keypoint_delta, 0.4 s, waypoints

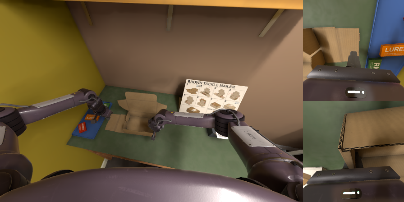R 40 733 351, 8 87 48, -99 1 15, 10. L -332 695 373, 2 100 7, -97 0 25, 0. Base. Head 2 52. Camera 759, 0 79 61, 100 0 0

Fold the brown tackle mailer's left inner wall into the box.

R499506497498496505506496503 L469522522491501482500502479 B500500500 E500500
